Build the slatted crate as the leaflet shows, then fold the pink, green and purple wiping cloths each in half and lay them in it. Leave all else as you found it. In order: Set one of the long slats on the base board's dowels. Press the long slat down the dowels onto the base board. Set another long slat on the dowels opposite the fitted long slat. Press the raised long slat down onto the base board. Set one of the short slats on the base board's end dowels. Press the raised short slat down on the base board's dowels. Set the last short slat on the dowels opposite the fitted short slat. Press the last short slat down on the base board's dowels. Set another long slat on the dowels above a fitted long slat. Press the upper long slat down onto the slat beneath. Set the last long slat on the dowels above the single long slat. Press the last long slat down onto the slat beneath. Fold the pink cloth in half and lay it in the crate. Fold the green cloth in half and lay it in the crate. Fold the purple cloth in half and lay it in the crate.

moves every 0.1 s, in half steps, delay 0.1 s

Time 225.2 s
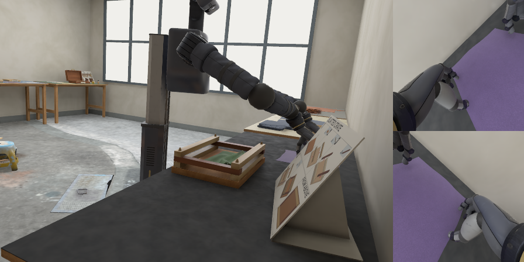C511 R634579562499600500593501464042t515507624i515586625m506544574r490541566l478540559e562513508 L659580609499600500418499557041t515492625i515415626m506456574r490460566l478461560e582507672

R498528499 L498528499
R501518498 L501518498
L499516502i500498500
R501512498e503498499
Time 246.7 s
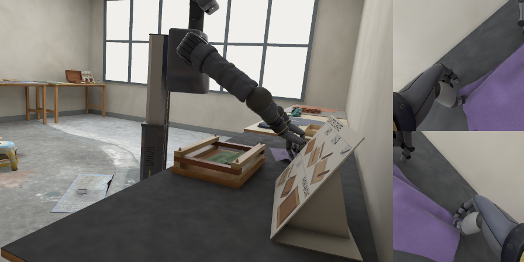C511 R625584573513599496597486482000t515538623i520553624m507545563r490543556l478541551e561516509 L645583624513599495410514541022t515479624i515427626m506456572r490459565l478461559e570511696

L518488495504502511500
L515472496504500515500e530460487
L501462498506500516500m500500501e524456496
L471464506507500514500e506466516
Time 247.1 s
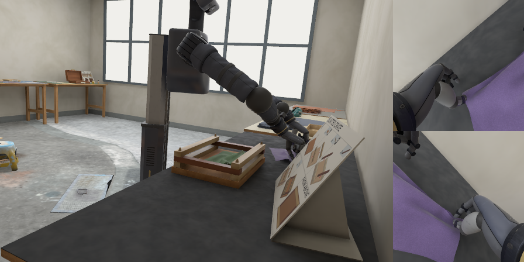C511 R625584573513599496597486482000t515538623i520553624m507545563r490543556l478541551e561516509 L647579623505600498409505542022t515479624i515427625m506456573r490459566l478461559e574506693

R500498500 L440474517505500513500
L417488524503500512500
L407494526504500511500
L401500525506500511500
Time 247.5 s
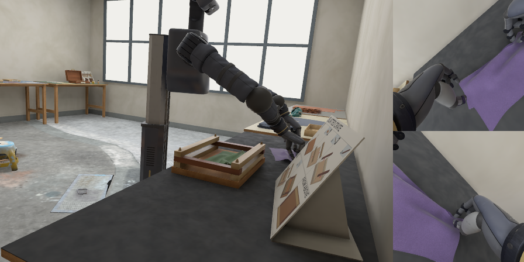C511 R625584573513599496597486482000t515538623i520553624m507545563r490543556l478541551e561516509 L630574628494600502409494542022t515479624i515427625m506456574r490459566l478461560e570500703

L403502526504500511500e465490543
L410512523502500510500e467492538
L426522519503500508500
L448528514
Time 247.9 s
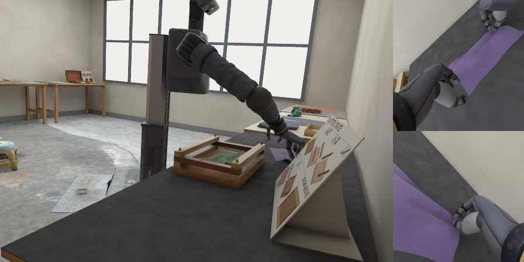C511 R625584573513599496597486482000t515538623i520553624m507545563r490543556l478541551e561516509 L610577634488599505410487541022t515479624i515427625m506456574r490459566l478461560e563499711

L468526507
L486516502
hold
hold
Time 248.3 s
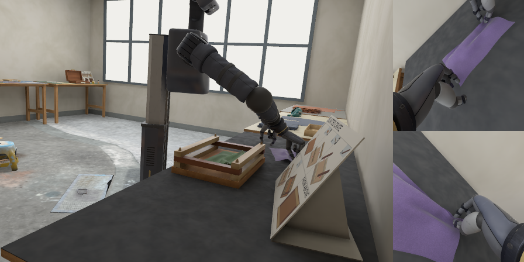C511 R625584573513599496597486482000t515538623i520553624m507545563r490543556l478541551e561516509 L606581635487599506410486541022t515479624i515427625m506456574r490459566l478461560e561501712

hold
L500508500
L498516499
L498520499
L501518498
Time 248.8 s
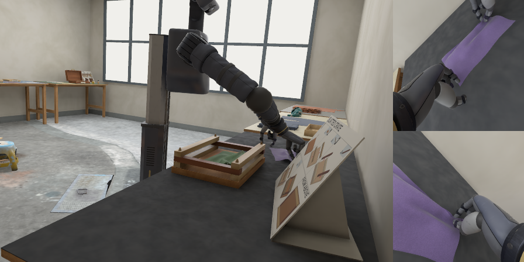C511 R625584573513599496597486482000t515538623i520553624m507545563r490543556l478541551e561516509 L606583635487599505410486541022t515479624i515427625m506456574r490459566l478461560e561503712

L508510501
L514506504
L520504505
L525504507i499495501
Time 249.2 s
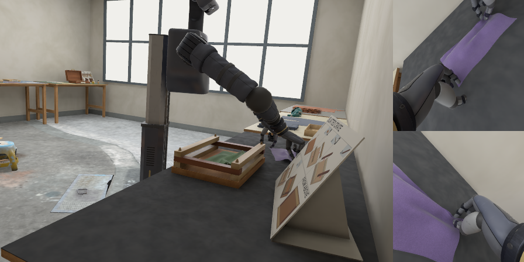C511 R625584573513599496597486482000t515538623i520553624m507545563r490543556l478541551e561516509 L608584634487599505410486542019t515479624i516432625m506456574r490459566l478461560e561503711

L525504507i499493501
L526502505i499491501
L524502504i499490501
L524504504i498490501
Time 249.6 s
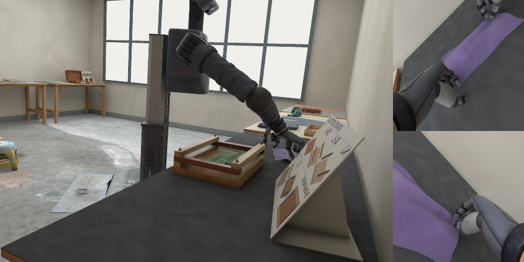C511 R625584573513599496597486482000t515538623i520553624m507545563r490543556l478541551e561516509 L612584635487599505410486542019t515479624i516433625m506456574r490459566l478461560e563503710

L524504504i498490502
L521502503i498489502
L514492502i498488502
L508482501e505484502
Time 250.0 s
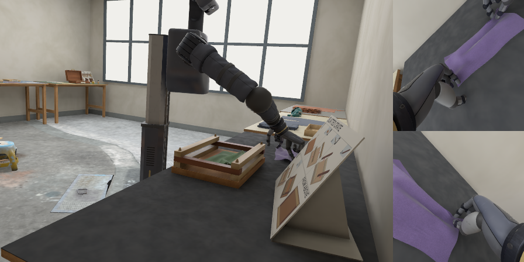C511 R625584573513599496597486482000t515538623i520553624m507545563r490543556l478541551e561516509 L617584635487599505410486542020t515479624i515431625m506456574r490459566l478461560e564502708

L507470499501500498500i499495500
L509462495498500495500i501505499
R498500499 L521456488494500489500i501507499
L532456482494500484500
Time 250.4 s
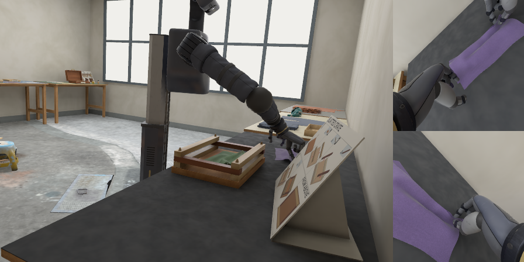C511 R625584573513599496597486482000t515538623i520553624m507545563r490543556l478541551e561516509 L619577635490599504410489542024t515479624i514423626m506456574r490459566l478461560e565499709

L530464483493500486500i500503500
L521476488496500489500i500502500
L511488494498500495500
hold
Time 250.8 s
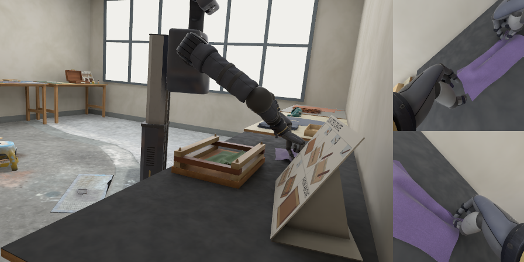C511 R625584573513599496597486482000t515538623i520553624m507545563r490543556l478541551e561516509 L625570631499600500409499542022t515479624i515427626m506456574r490459566l478461560e565498709

hold
hold
L511506496t500497499i500504499
L525510489t501491498i501510498m500500498r500500499l501500499
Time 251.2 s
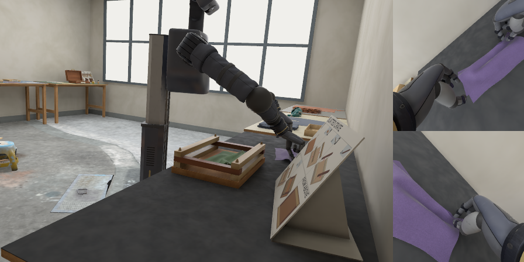C511 R625584573513599496597486482000t515538623i520553624m507545563r490543556l478541551e561516509 L626570631500600500409500542022t515479624i515427626m506456574r490459566l478461560e565498709

L542514480t500497499i500504499m500501500r500501500l501500500
L558520474t501492499i501509499m500500498r500500498l501500498e536506455
L565524472t499504501i499496501m500500501r500500501l500500501
L562526475502500501500m500500501r500500501
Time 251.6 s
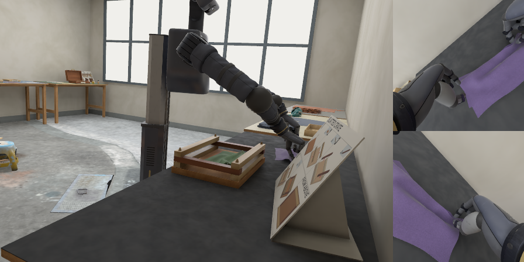C511 R625584573513599496597486482000t515538623i520553624m507545563r490543556l478541551e561516509 L638575625499600500409499542010t516471623i516436624m506456572r490460565l479461558e573501699

L543530482i499494501l500500501
L525536489
L509536495
L500530500
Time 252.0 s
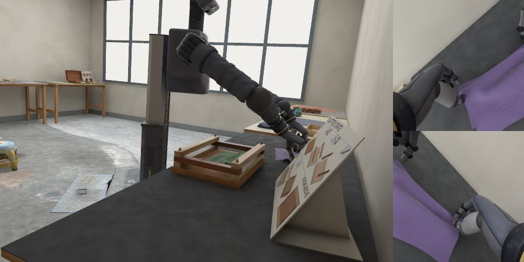C511 R625584573513599496597486482000t515538623i520553624m507545563r490543556l478541551e561516509 L645582622499600501409499542018t515477624i515430625m506457574r490460566l479461560e576504691

L500522500
L500516500
hold
hold
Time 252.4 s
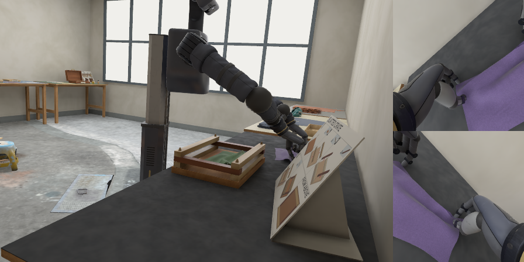C511 R625584573513599496597486482000t515538623i520553624m507545563r490543556l478541551e561516509 L645585622499600501409499542019t514478624i515430625m506457574r490460566l479461560e576506690

Lt501499501
hold
L499510502t501495500i500504500
L500512500t501494500i500505500
L502512501i500505500
L504512500t501498500i500505500
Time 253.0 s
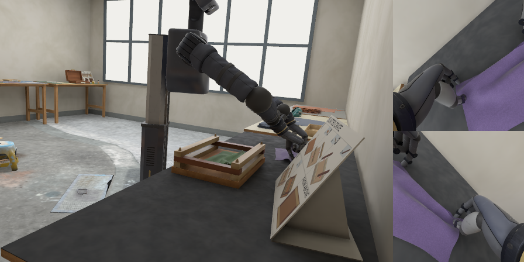C511 R625584573513599496597486482000t515538623i520553624m507545563r490543556l478541551e561516509 L645585622499600501409499542018t514478625i515433626m506457574r490460566l479461560e576506690

L506512501i500505500
L506512501i501506500
L504512500i501506500
L504512500i501506500
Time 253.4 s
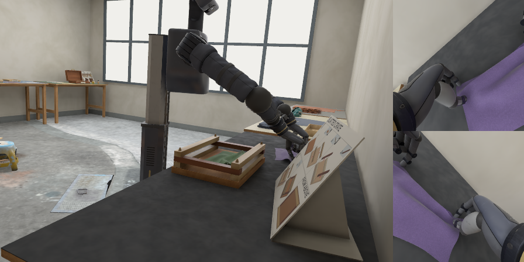C511 R625584573513599496597486482000t515538623i520553624m507545563r490543556l478541551e561516509 L646585622499600501409498542018t514481625i516440626m506457574r490460566l479461560e576506689

L505512498i501506500
L504512500i501506500
Lt501494499i501506499
Li501507498
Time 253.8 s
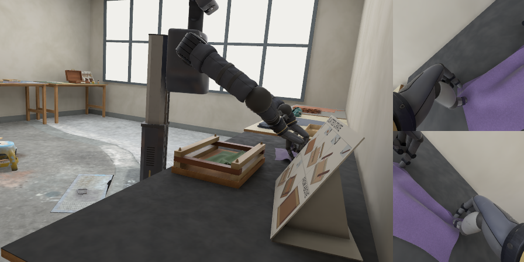C511 R625584573513599496597486482000t515538623i520553624m507545563r490543556l478541551e561516509 L646585622498600501409498542017t514483625i517446626m506457574r490460566l479461560e577506688

Lt501492499i500504499
Lt502485498i501507498m500500499r500500499l500500499
Lt502478496i502512495m500500497r500500497l500500497
Lt502473494i503516492l501500497
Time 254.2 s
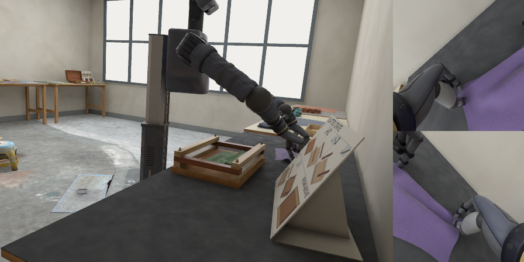C511 R625584573513599496597486482000t515538623i520553624m507545563r490543556l478541551e561516509 L646585622499600501409498542012t514482625i517453624m506457574r490460566l479461559e577506688

Lt502475494i502514493m500500497r500500497
Lm500500497r500500497l501499498
Lt502483496m500500497l501500498
Li502512494m500500497r500500497l500500498
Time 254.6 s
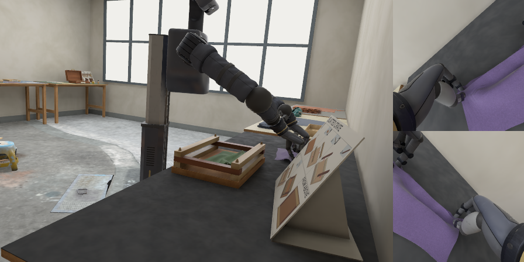C511 R625584573513599496597486482000t515538623i520553624m507545563r490543556l478541551e561516509 L647585621499600501409499542000t515471624i519457623m506457570r490460562l479460556e577506688

Lt502480495i502514493m500500497r500500497l500500498
R503496499501502503500 L499504502m500500497l500500498
R500488500501504507500 L496494505499502502500m500500497r500499497l500499498
R500482500502506510500 L495484506499506502500t502480494m500500497l500499498e501480513
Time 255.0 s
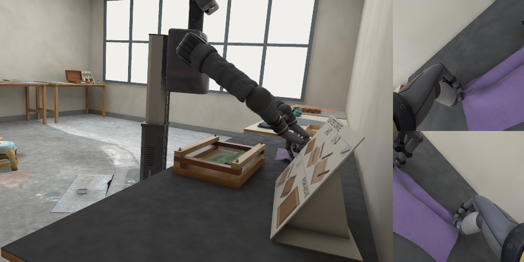C511 R625583573513599496597487481000t515538623i520553624m507545563r490543556l478541551e561516509 L646585622499600501409499542000t515471624i518457623m506456566r490460559l479460554e577506688

R497478501504506511500 L495474506499506502500t502480494m500499498
R491470500504504511500 L488464508500504500500r500499499l500499499
R485462500502502510500e509478491 L477458507m500499499l500499499
R480452504501502507500e509474489 L471448511499502497500r499499499
